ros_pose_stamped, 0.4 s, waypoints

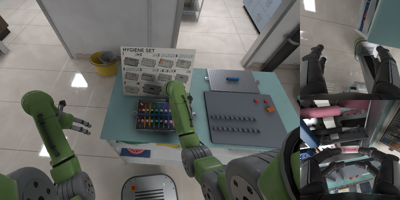R 508 -275 896, 9 -48 -87, 97 -14 18, 35, tips 19 -25 131, 18 26 131, -18 20 130, -18 -20 130. L 382 335 987, 0 0 -100, 0 -100 0, 126, tips 18 74 147, 18 -74 147, -18 -74 147, -18 74 147. Base. Head -6 57. Camera 102 -6 1640, 54 -5 -84, -10 -100 0
right_pose: {position: {x: 0.5079, y: -0.2747, z: 0.8957}, orientation: {x: 0.745, y: 0.616, z: -0.121, w: 0.224}}
right_gripper: {position: 0.0350}
right_thumb: {thumb_x: 0.0188, thumb_y: -0.0253, thumb_z: 0.1307}
right_index: {index_x: 0.0184, index_y: 0.0257, index_z: 0.1315}
right_middle: {middle_x: -0.0184, middle_y: 0.0201, middle_z: 0.1298}
right_ring: {ring_x: -0.0184, ring_y: -0.0199, ring_z: 0.1297}
left_pose: {position: {x: 0.3815, y: 0.3349, z: 0.9873}, orientation: {x: -1.000, y: 0.000, z: 0.001, w: 0.000}}
left_gripper: {position: 0.1261}
left_thumb: {thumb_x: 0.0184, thumb_y: 0.0740, thumb_z: 0.1466}
left_index: {index_x: 0.0184, index_y: -0.0741, index_z: 0.1465}
left_middle: {middle_x: -0.0184, middle_y: -0.0741, middle_z: 0.1465}
left_ring: {ring_x: -0.0184, ring_y: 0.0741, ring_z: 0.1465}
base: {forward: 0.0000, left: 0.0000, turn_left: 0.000}
head: {pan: -0.099, tilt: 1.000}

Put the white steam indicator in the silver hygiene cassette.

right_pose: {position: {x: 0.5079, y: -0.2744, z: 0.8941}, orientation: {x: 0.745, y: 0.616, z: -0.121, w: 0.223}}
right_gripper: {position: 0.0352}
right_thumb: {thumb_x: 0.0188, thumb_y: -0.0264, thumb_z: 0.1307}
right_index: {index_x: 0.0184, index_y: 0.0267, index_z: 0.1315}
right_middle: {middle_x: -0.0184, middle_y: 0.0205, middle_z: 0.1296}
right_ring: {ring_x: -0.0184, ring_y: -0.0202, ring_z: 0.1296}
base: {forward: 0.0001, left: 0.0001, turn_left: 0.000}
